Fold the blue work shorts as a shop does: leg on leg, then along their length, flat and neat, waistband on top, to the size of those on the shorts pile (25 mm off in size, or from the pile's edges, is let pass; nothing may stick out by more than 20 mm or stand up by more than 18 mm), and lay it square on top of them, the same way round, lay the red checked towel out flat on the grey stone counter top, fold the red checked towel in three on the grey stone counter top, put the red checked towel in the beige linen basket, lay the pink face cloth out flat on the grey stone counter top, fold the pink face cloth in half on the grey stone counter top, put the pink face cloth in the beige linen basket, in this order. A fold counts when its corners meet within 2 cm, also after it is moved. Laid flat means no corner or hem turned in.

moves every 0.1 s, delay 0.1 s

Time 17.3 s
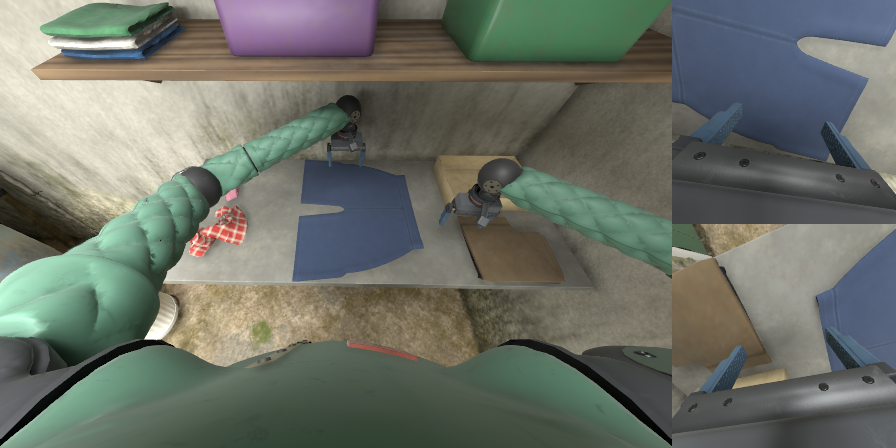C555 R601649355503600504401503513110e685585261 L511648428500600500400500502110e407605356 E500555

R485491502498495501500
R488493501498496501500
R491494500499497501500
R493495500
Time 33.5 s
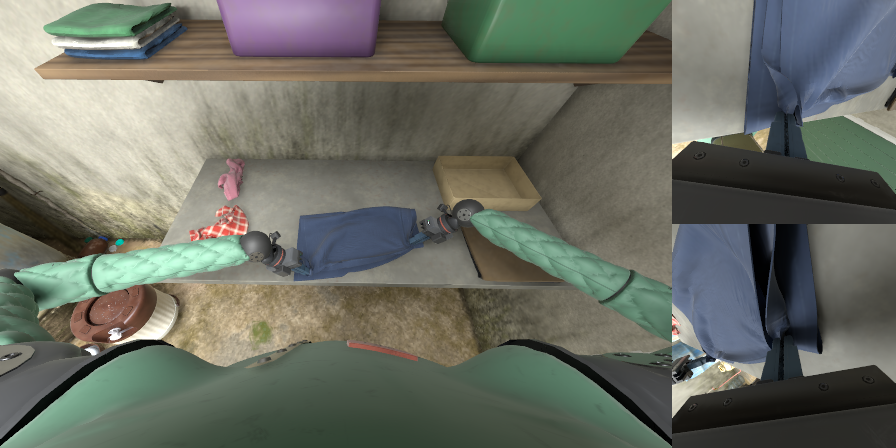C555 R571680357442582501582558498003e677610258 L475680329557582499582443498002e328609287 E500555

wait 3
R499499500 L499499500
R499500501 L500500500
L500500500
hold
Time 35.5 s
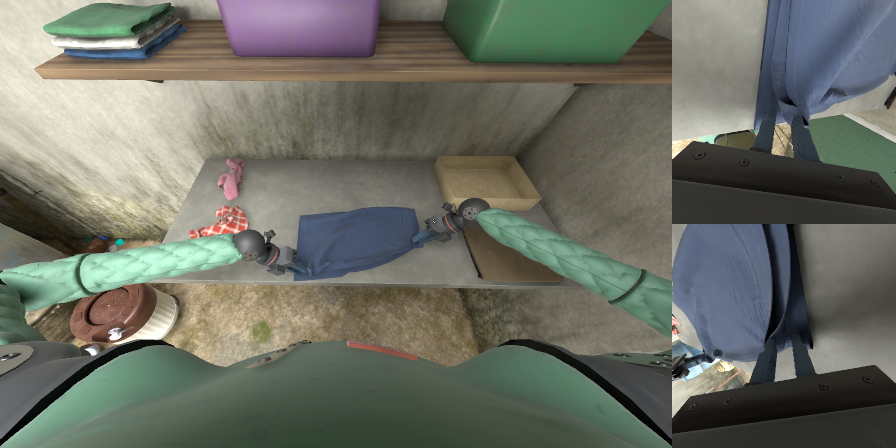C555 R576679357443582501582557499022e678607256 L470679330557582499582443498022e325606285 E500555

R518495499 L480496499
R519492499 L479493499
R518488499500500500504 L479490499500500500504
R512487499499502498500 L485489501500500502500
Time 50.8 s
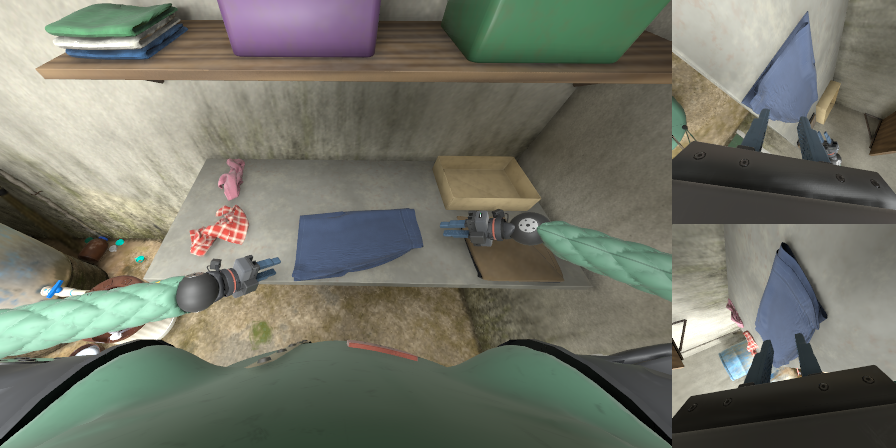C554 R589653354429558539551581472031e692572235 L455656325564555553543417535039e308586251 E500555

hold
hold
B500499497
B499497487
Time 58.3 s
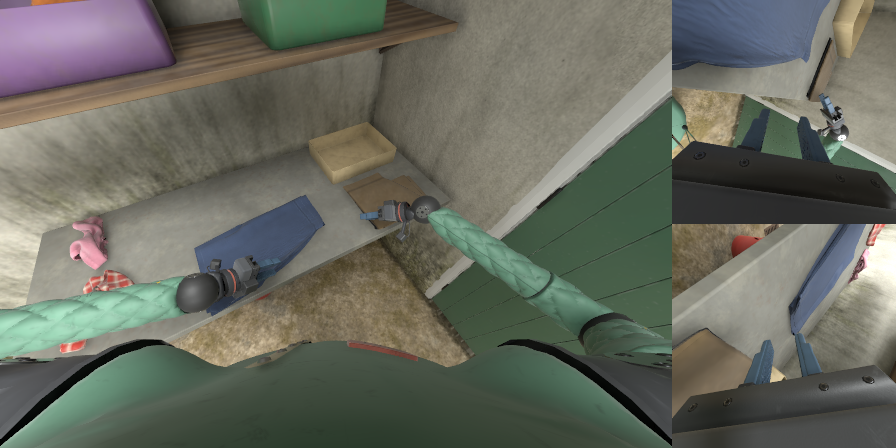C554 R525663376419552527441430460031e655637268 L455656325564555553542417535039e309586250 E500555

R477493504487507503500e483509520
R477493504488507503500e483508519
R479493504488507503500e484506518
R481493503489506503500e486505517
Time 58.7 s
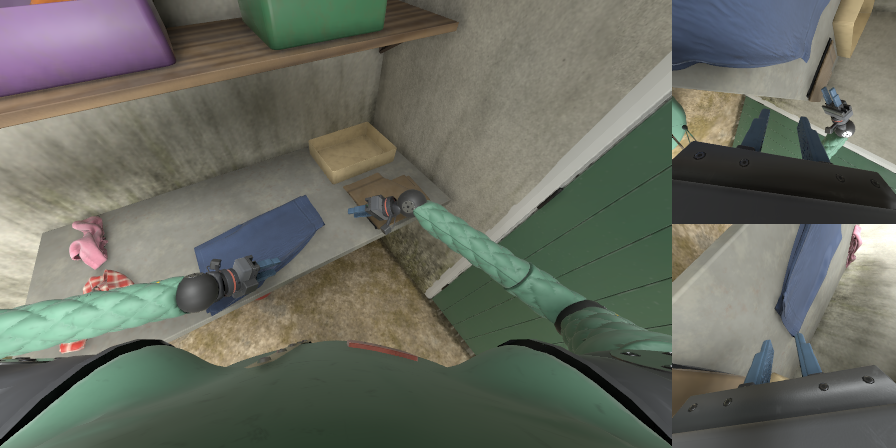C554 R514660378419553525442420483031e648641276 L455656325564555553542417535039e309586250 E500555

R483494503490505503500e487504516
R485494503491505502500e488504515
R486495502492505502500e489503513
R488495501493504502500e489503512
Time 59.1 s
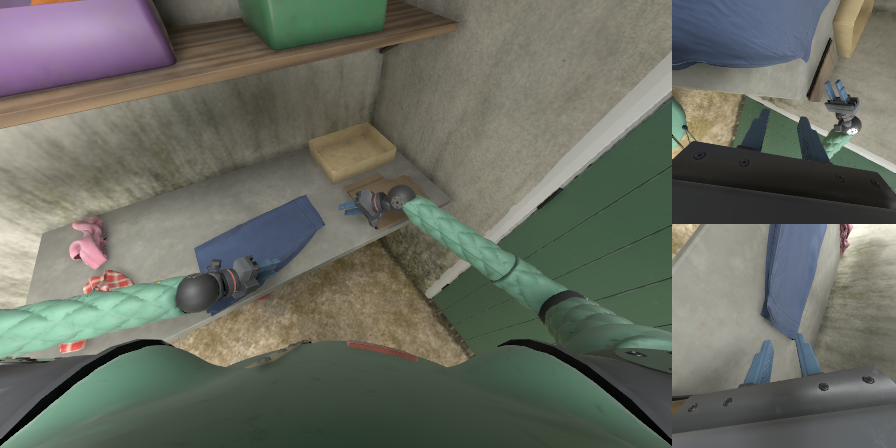C554 R506658380419554523445417501031e643643283 L455656325564555553542417535039e309586250 E500555

R490495501494503501500e491502511
R491496501495503501500e492502510
R493496500497503501500e493502508
R496497500498502500500
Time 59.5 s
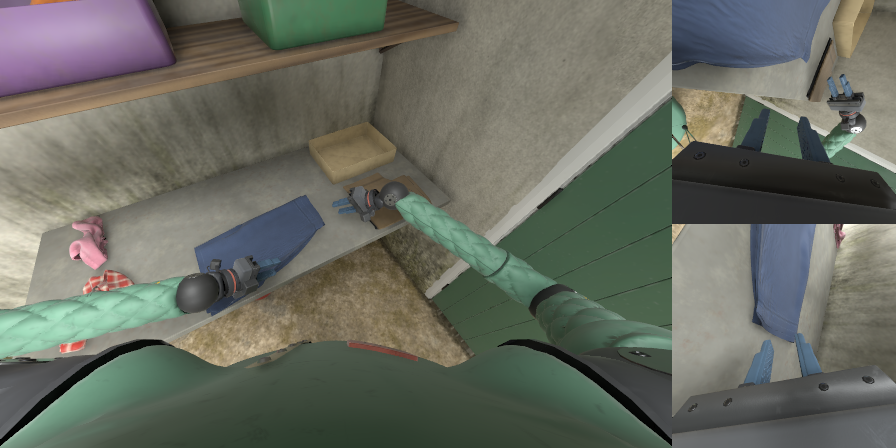C554 R501657381419554523447416512031e640643287 L455656325564555553542417535039e309586250 E500555

R498497500498501500500
hold
hold
hold
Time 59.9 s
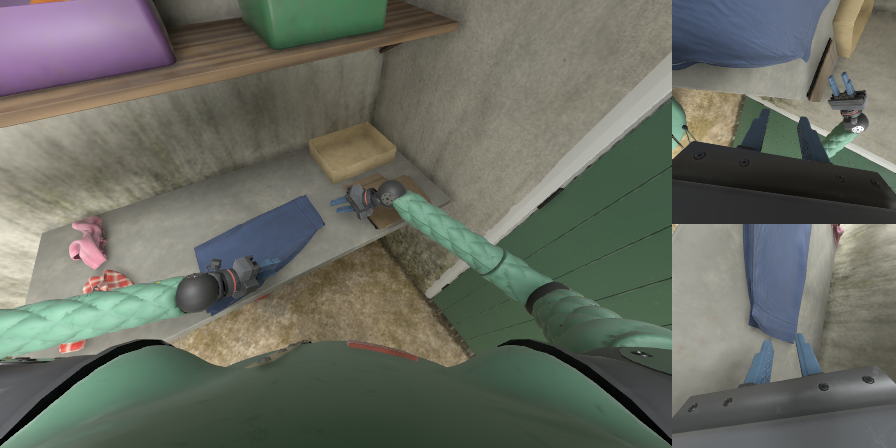C554 R499656382419555523447416515031e639644288 L455656325564555553542417535039e309586250 E500555

hold
hold
R502499499
hold
R502499499
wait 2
R501499499 L500498504498497499500
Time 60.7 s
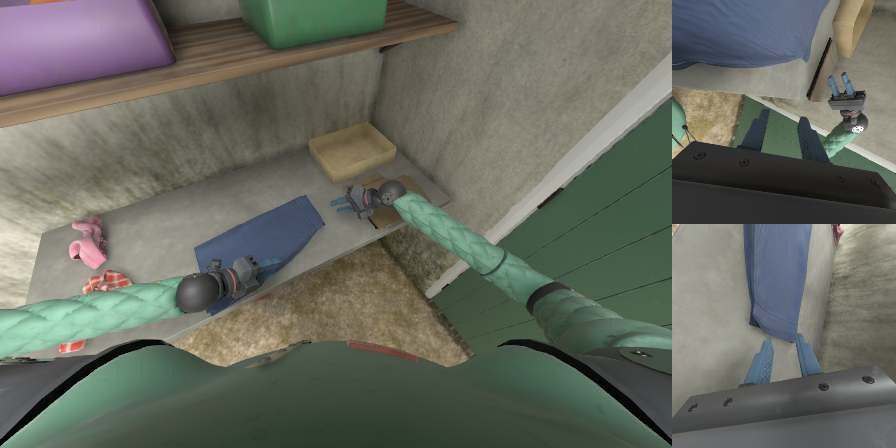C554 R500656382419555523447416515031e639643288 L455656325564555553542417535039e309586250 E500555

R501500499 L499497510495494498500
R500501499 L498495516491491497500
R500501499 L497493519489488497500
R500501499 L498493519489487497500
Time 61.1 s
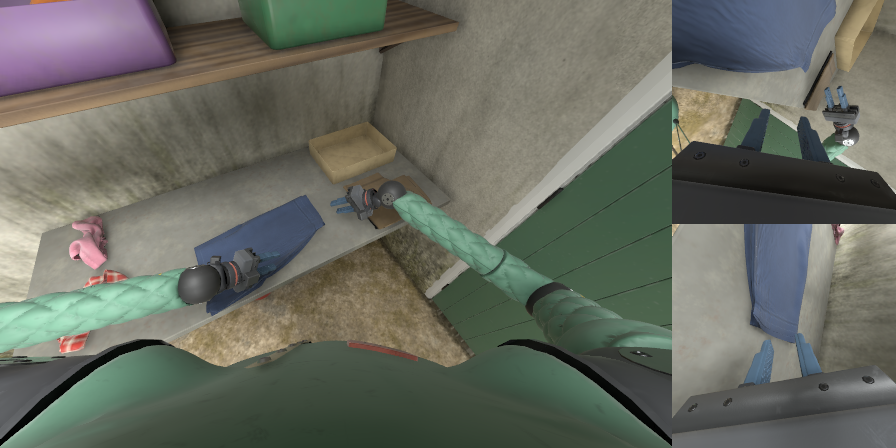C554 R500657382419555523447416515031e639644288 L454655330561558554535419548039e310588252 E500555

R500501499 L498493519488487497503
R500501499 L498493519488487497500
R501501499 L498494520488487497500
R500502499 L498495520488487497500
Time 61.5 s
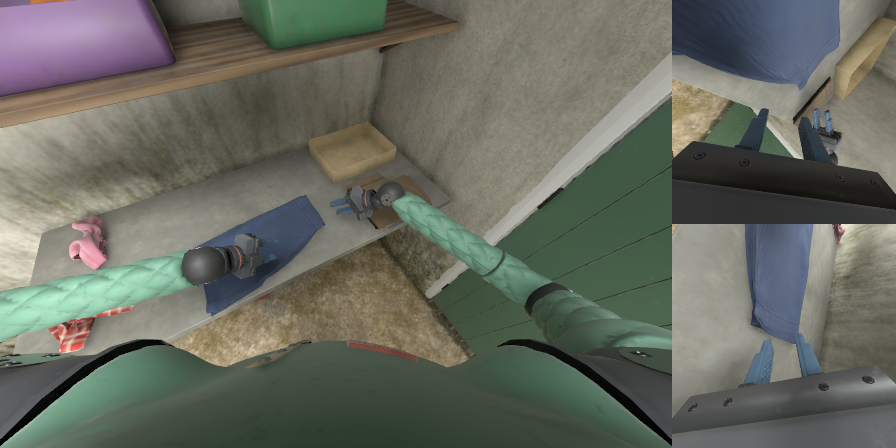C555 R499658382419555523447416515031e639644288 L453652339553566554520429567042e312591257 E500555

R500502499 L498495520488486497500
R500501499 L498496520489487497500
R500501499500500501503 L499496520489487497500
R500502499 L499496520488487497500
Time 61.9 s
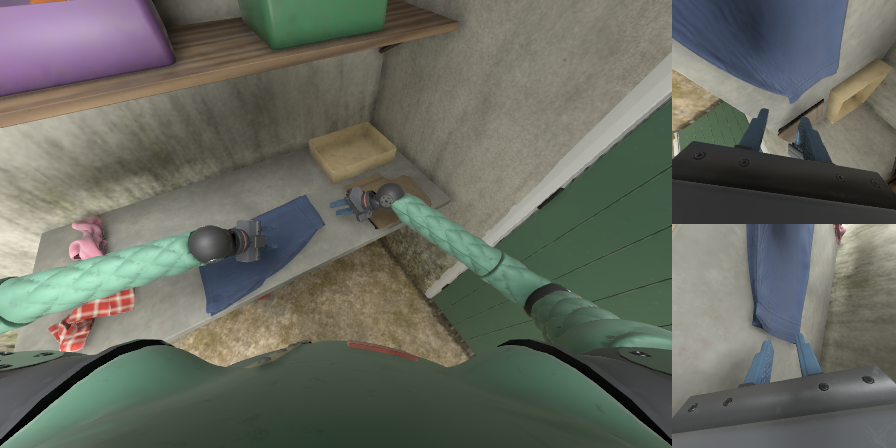C555 R499659382419555523448416515031e638644287 L452651348545573551502442581042e315597263 E500555

R501502499 L499497520488487496500
R501501499 L499497520488486496500
R500501500 L499498519488487497500
R500502500 L499498520489487497500
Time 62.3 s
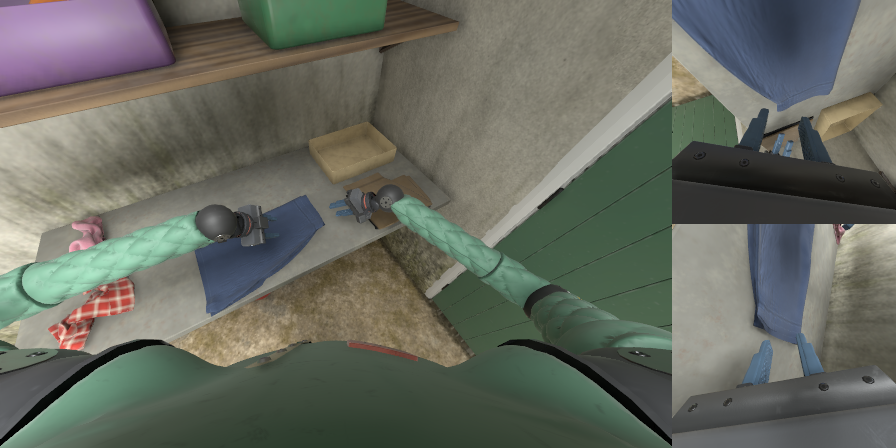C555 R499660381419554523448416515034e638645287 L451650357540580545482458589042e319603270 E500555

R500502499 L499498519489487497500
R500502499501500500500 L500498519488487497500
R500501499 L500498519488487497500
R500502499 L500498519488486496500
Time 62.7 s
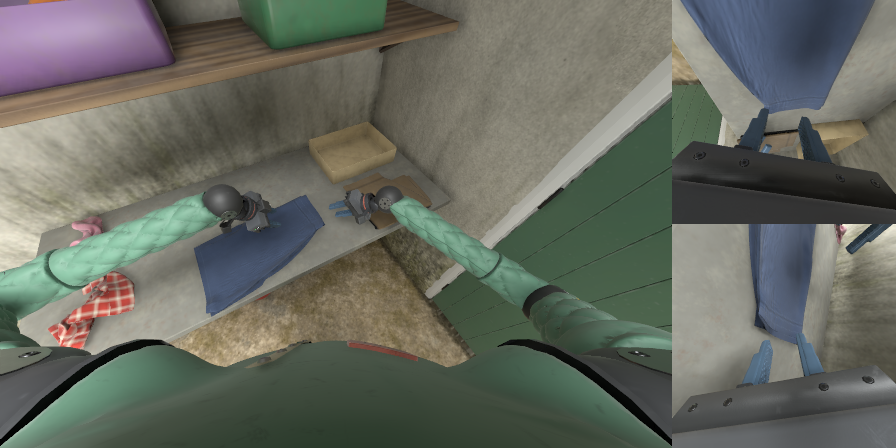C555 R498662382419554523448416515034e637645286 L451650366535585538463476590042e324608277 E500555

R500502499 L500498519488487496503
R500502499 L500499520488489497500
R500502499 L500499521488491497500
R500503499 L500500523485495496500
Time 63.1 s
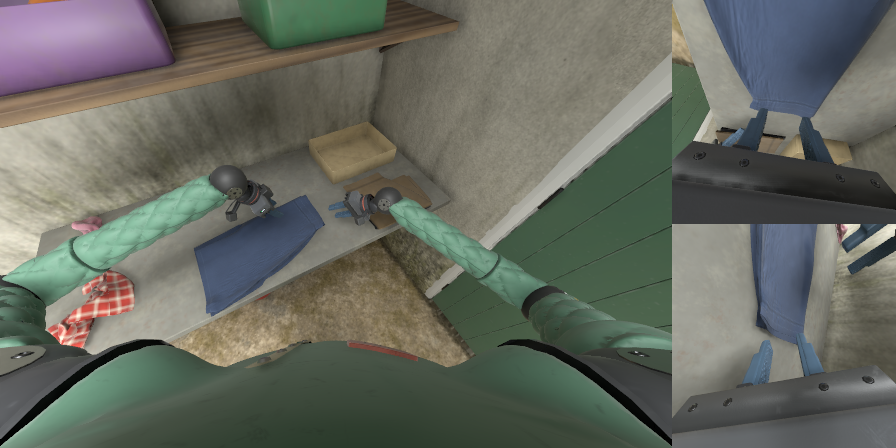C555 R498663382419554523448416514034e637646286 L450650374534589529447492585045e330613285 E500555

R500503498 L501501526483499495500
R500504499 L501503528483501495500
R500504499 L501505527483501495500
R499504499 L501507527483501495500
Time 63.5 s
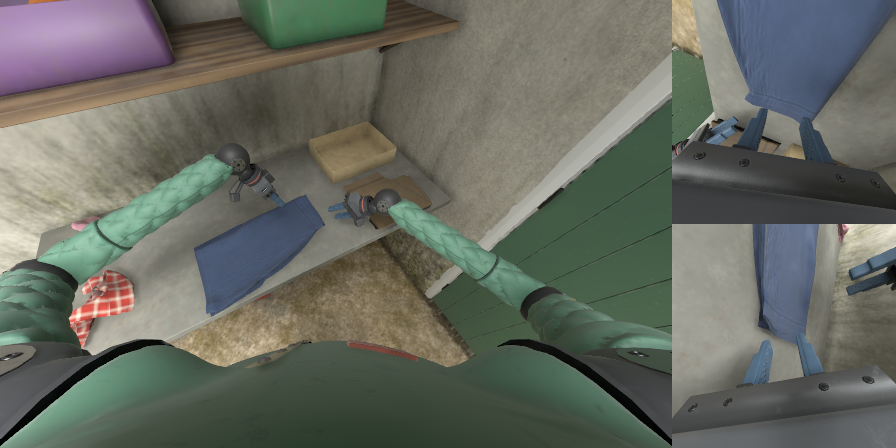C555 R497665382419554523448416514034e636647285 L451651387540592505445520581045e337616296 E500555

R499504499 L502508526484501495503
R500504498 L502510526483501495500
R500504498 L502511526483501495500
R500504499 L503513526483500495500
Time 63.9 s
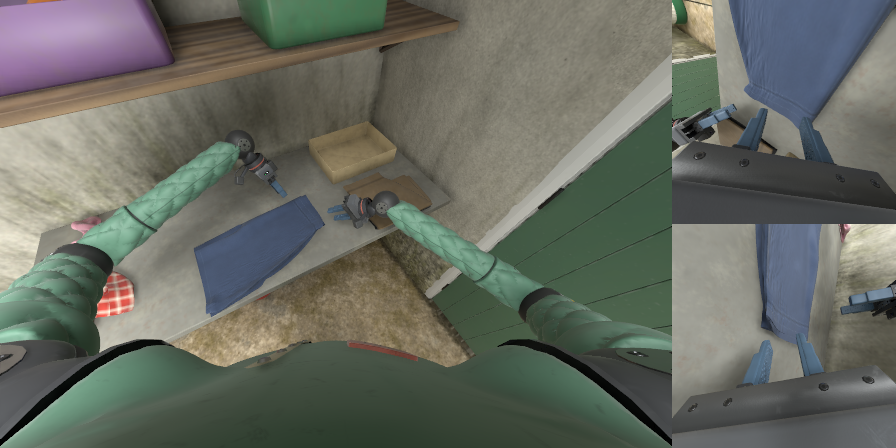C555 R497668381419554523448416515034e635647285 L451656399547586480449545573049e348620307 E500555

R500504499 L503515525484500495500
R499504499 L503516525484501495500
R499504499 L503516525483501495500
R499504499 L504517526483501495500
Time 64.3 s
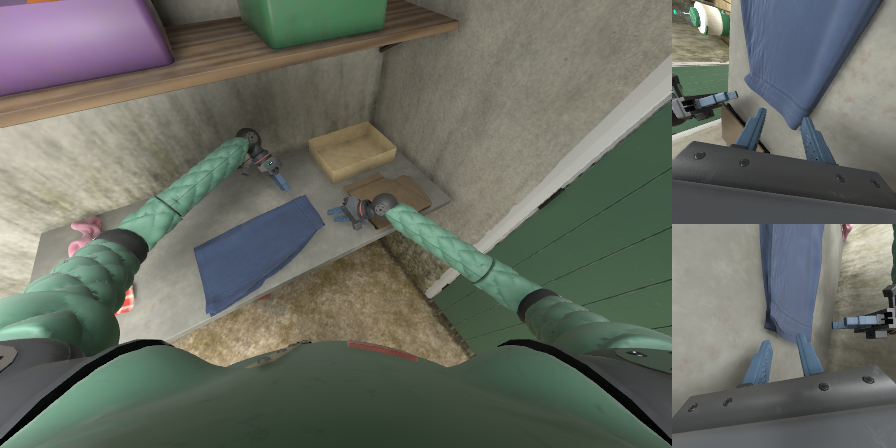C555 R496670381419554523448416515034e635648284 L452663410553574459454566559048e362623319 E500555

R499504499 L504518524484501495500
R499503499 L503514518487501496500
R500501499 L503510512491500498500
L501504506496500499500
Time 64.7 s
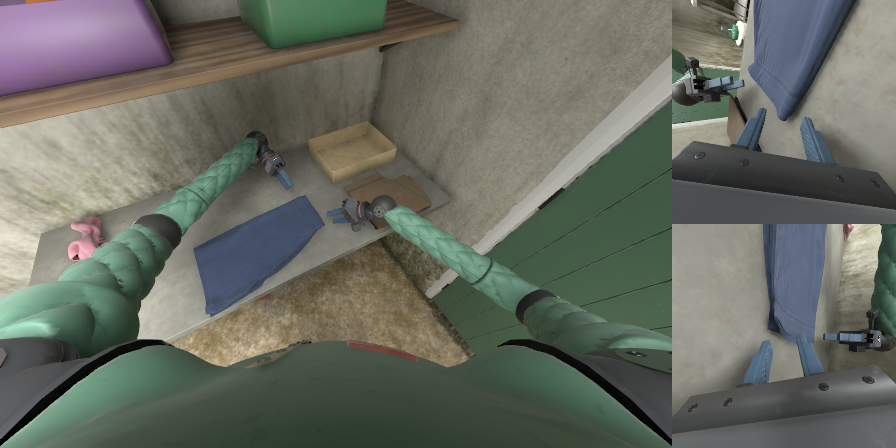C555 R495673381419554523448416515034e634649283 L453671420557559442460581543048e379624331 E500555

hold
hold
hold
hold
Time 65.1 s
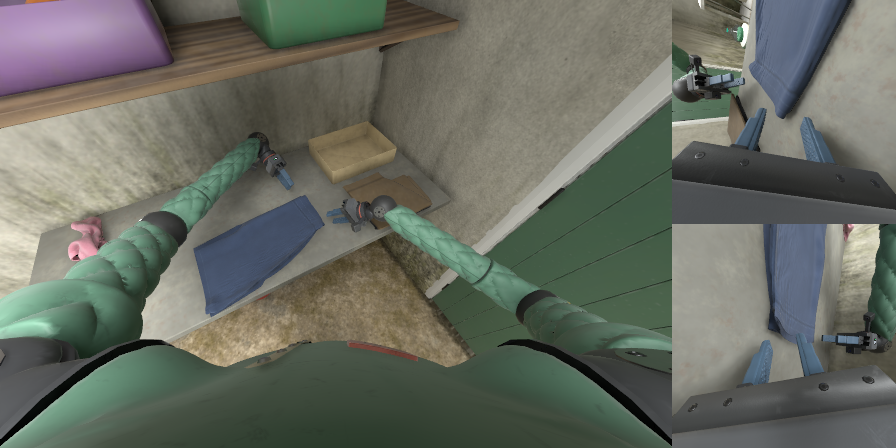C555 R496672381419554523448416514034e634649283 L454671421557557441461582541048e382624333 E500555

hold
R499499500 L501498499
L502498499
hold
hold
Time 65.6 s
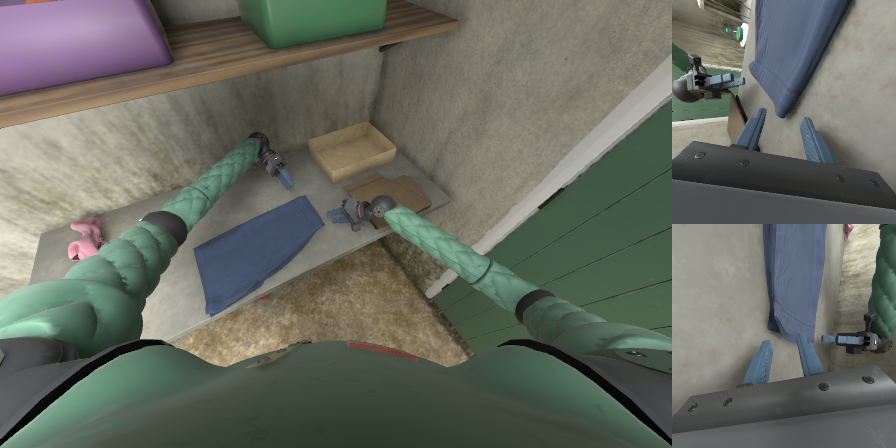C555 R495673381419554523448416515034e633649283 L454672421557557441460582541048e382624333 E500555

hold
R500501499 L501500498
R499502500 L502503496500500500497
R498504500 L503505495499501499500
R497505500500499501500 L504506494
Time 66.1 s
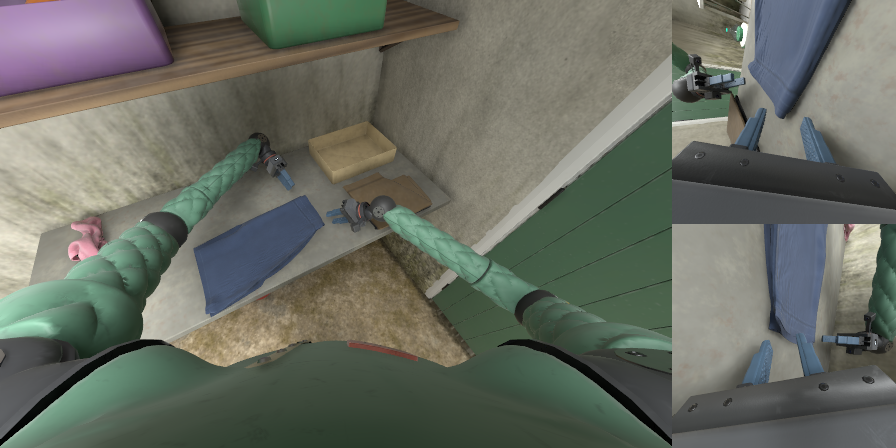C555 R495673381419554523448416515034e633649283 L454672421557557441460582541048e382625333 E500555

R496506500 L505506493499501499500
R495505501500499501500 L505506492499502499496
R495505501 L505506492
R495505501501499501500 L505505492499501499497
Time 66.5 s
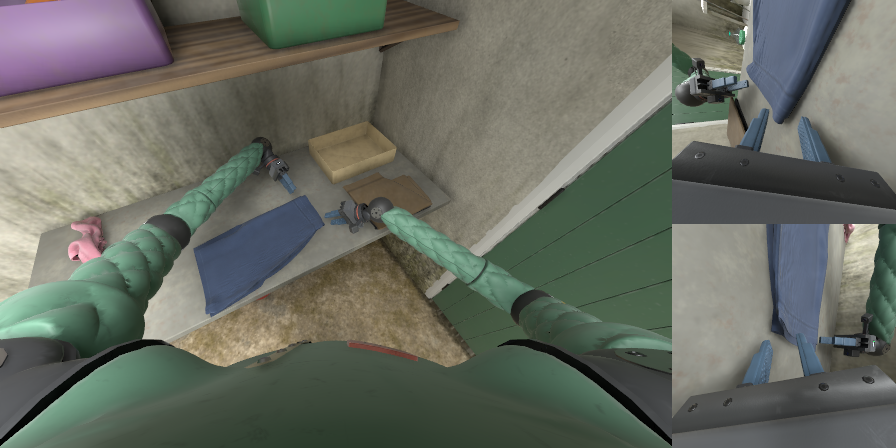C555 R493676382418553522449415514034e631650284 L456676418557555439463583541041e384627332 E500555

R493503500 L506504492499502499500e508497506
R491502500500499501500 L507502491499502499500e506494508
R490500501 L507500491e503495506
R490499501 L507500491e502497504
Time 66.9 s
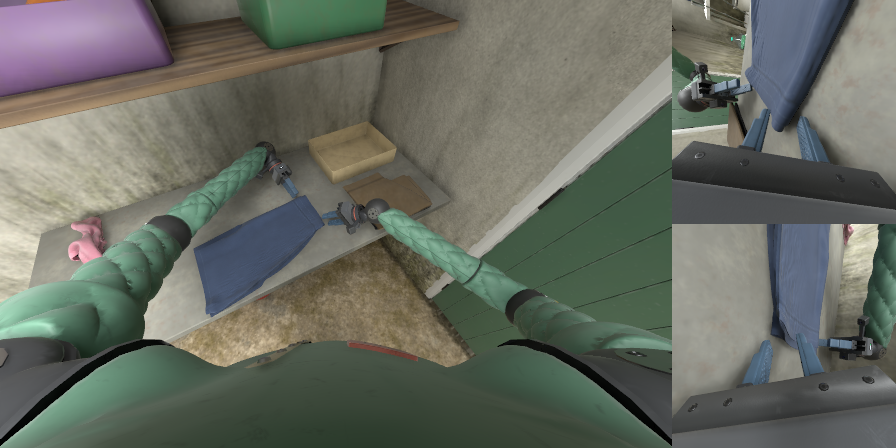C555 R490679383417552521450414513034e628652285 L459678415556553437465585540038e384627332 E500555

R490499501 L506498491
R490499501 L506499491
R489498500 L506499492
R489498500 L506499493
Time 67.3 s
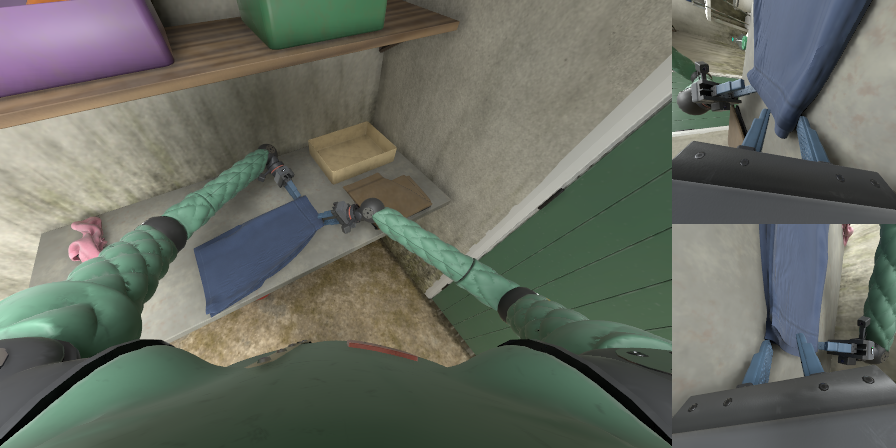C555 R486679384417552521450414513034e625653287 L461679411556553437465585540038e381627331 E500555

R490499500 L506499493
R490499500 L506499492
R491498500 L505499493
R494498500 L504499496
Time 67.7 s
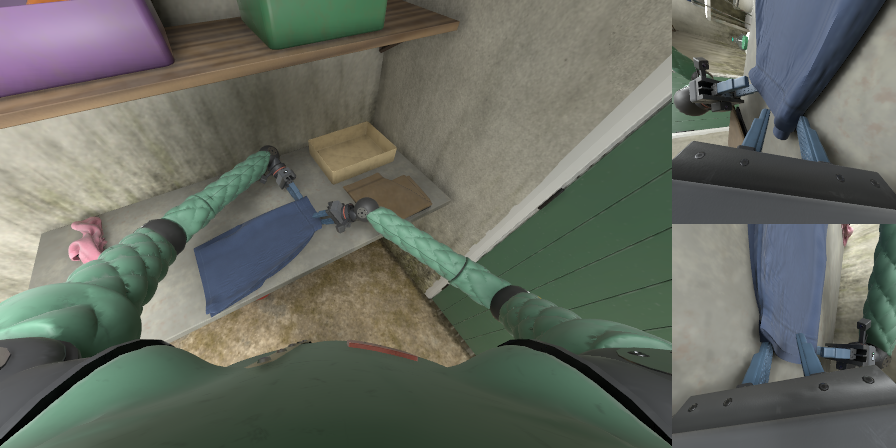C555 R482679384417552521450414513034e621655288 L463679409556553437465585540038e381628329 E500555

L503499497
hold
hold
hold
hold
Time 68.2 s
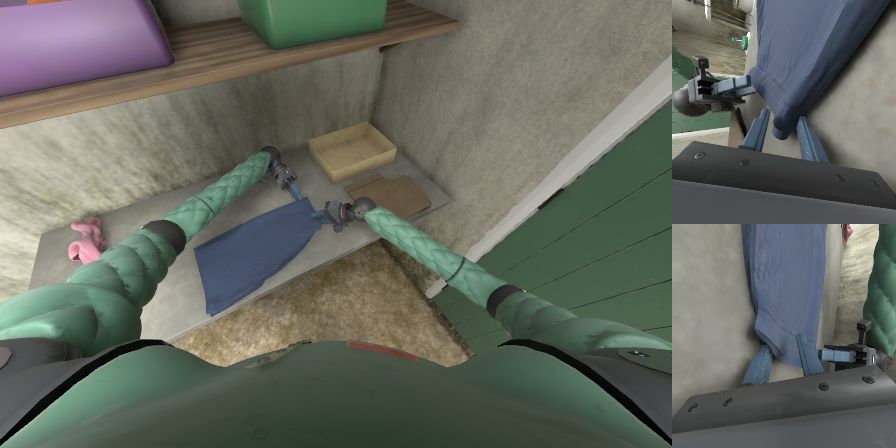C555 R479679384417552521450414513034e620655289 L464679408556553437465585540038e381628329 E500555

R501498498
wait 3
L501499499500500500492
L501500499500500500484
L500501500
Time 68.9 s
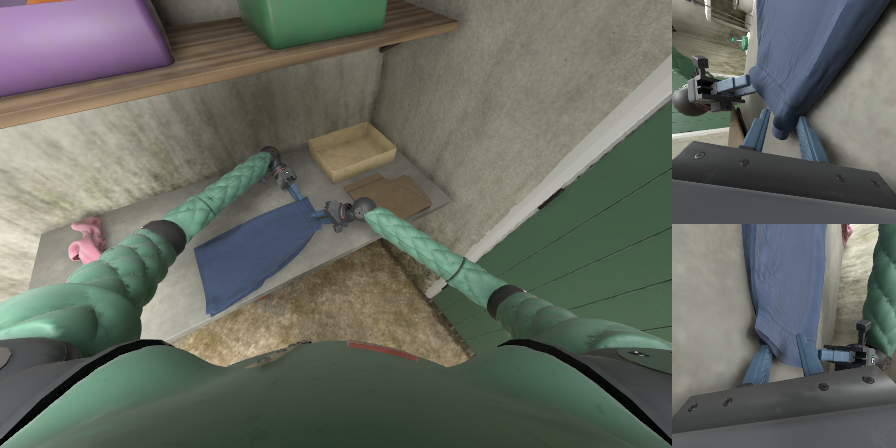C555 R480679384417552521450414513034e620655289 L464679408556553437465585540038e381628329 E500555

L499502500500500500485
R499498499 L499502501
R498498498 L499502501500500500492
R498498498 L499502500
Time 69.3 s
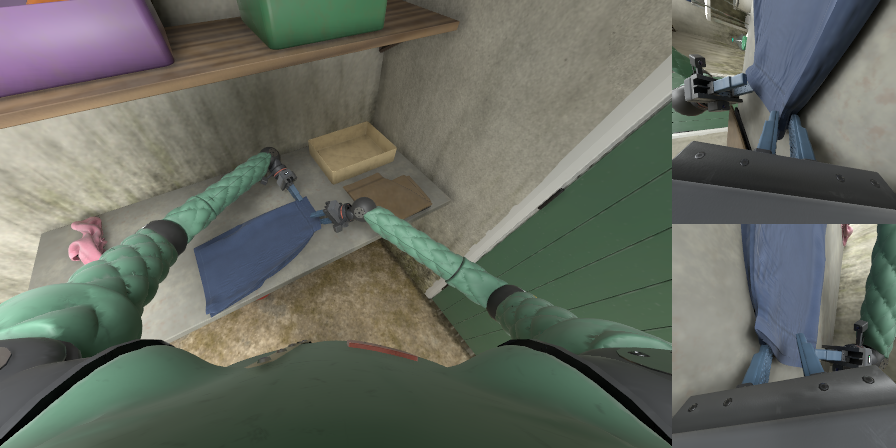C555 R479679384417552521450414513034e620655289 L464680409556553436465585540009e381628329 E500555

R498499498 L499502500500500500495
R497499498 L499502500500500500495
R497499498 L499501500
R497498499 L499501500
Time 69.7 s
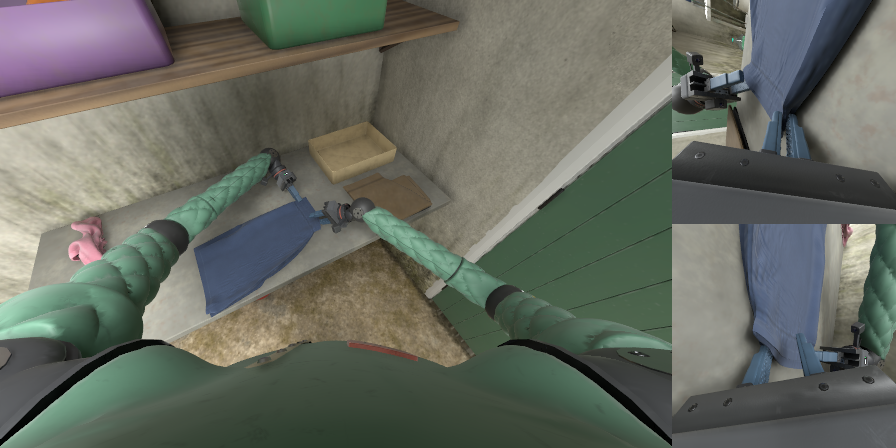C555 R478679384417552521450414513034e619655289 L463682409556553436465585540008e382629330 E500555

R498498499
hold
R500499499
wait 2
R500499499500500500495
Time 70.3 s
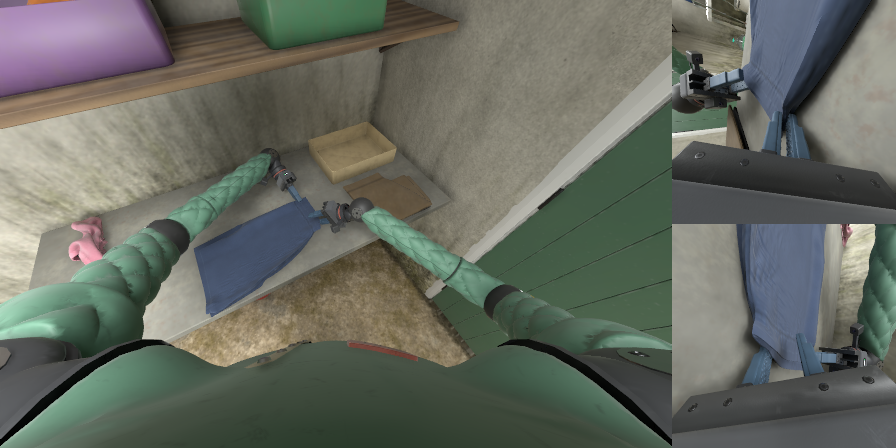C555 R477679384417552521450414513034e618656290 L463682410556552436465585539008e383629330 E500555

R501500499500500500488
R502501498
R502502498500500500492
R502502499
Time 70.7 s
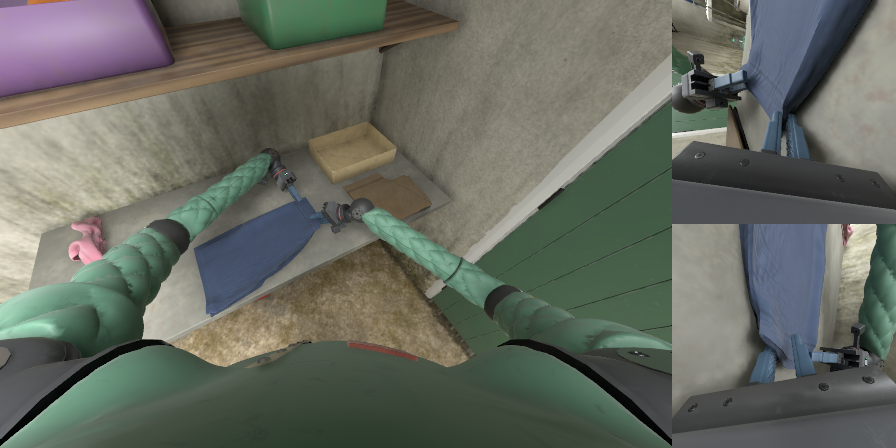C555 R478679384417552521450414513014e618656289 L463682410556552436465585539008e383629330 E500555

R502502499500500500494
R502502498
R502502498500500500495
R502502498
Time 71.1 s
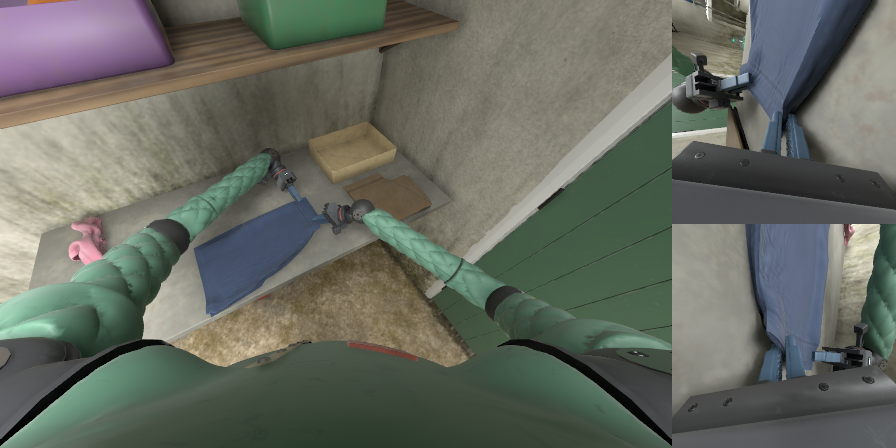C555 R479681384417552521450415513004e619656289 L463682410556552436465585539008e383629330 E500555

R502502499
hold
hold
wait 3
R502496499501500499500 L500497500501500499500
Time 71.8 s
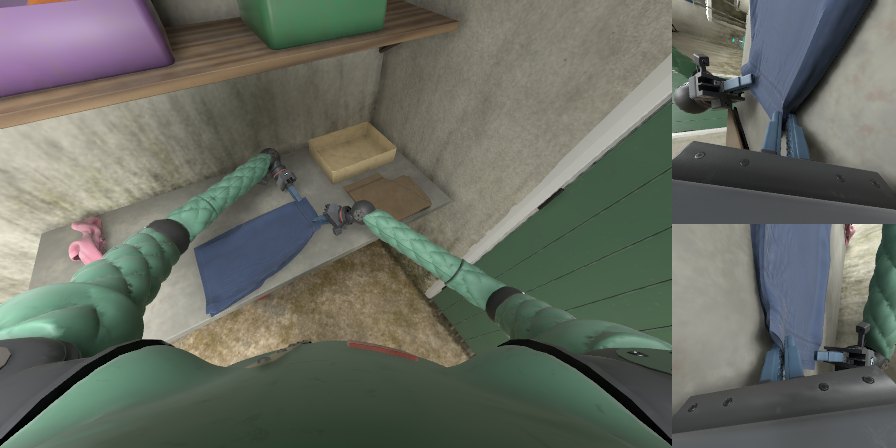C555 R479682384417552521450414513004e619656288 L463682410556552436465585539008e383629330 E500555

R503493499502500498500 L501494500502500498500
R503489499502500497500 L501489500503500497500
R504486499502500495500 L501486501503500496500
R505485500503500495500e504492513 L502484501503500495500
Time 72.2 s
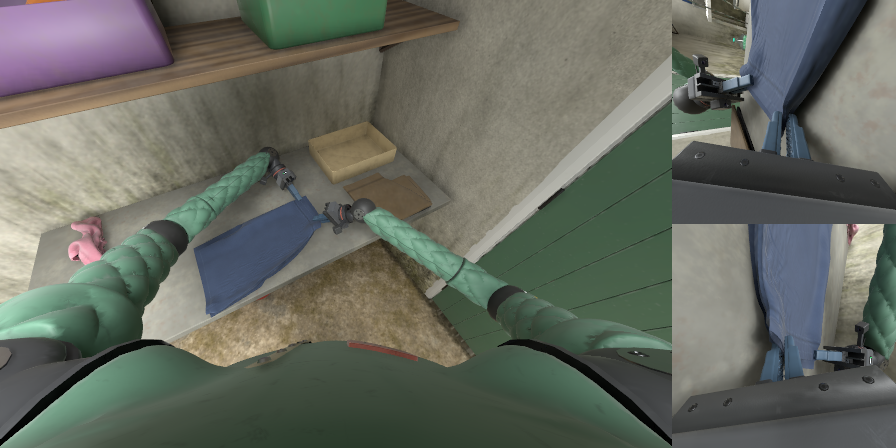C555 R480679384419554522447416511004e620655288 L463679410558552437469585542008e382629329 E500555

R505486500503499495500e504492512 L502485501503499495500
R506486500503499495500e502493511 L502485502503499495500
R505486500503500495500e501494510 L502485502503500495500
R504488499502500496500 L501487502503500496500
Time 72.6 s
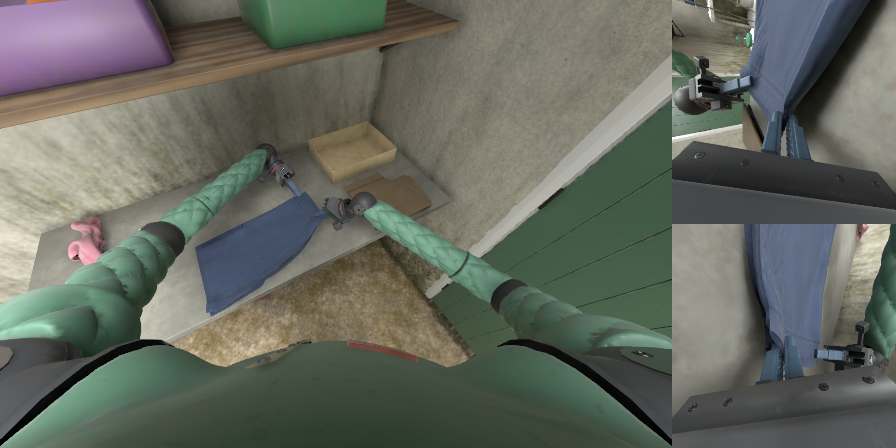C555 R482673384423559524441420507004e622652292 L464674410562550439475586545008e380629328 E500555

R504491499501500497500 L501490502502499497500
R503494499501500498500 L500493501
hold
hold
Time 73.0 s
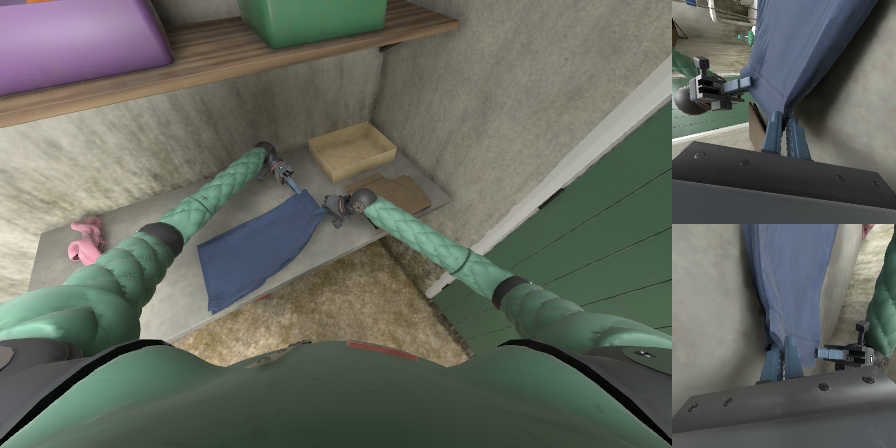C555 R482670385425561526438422505004e623651294 L465671410564549440478586547008e379629327 E500555

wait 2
Re494504498
Re485514489
Re478521482
Re474523480
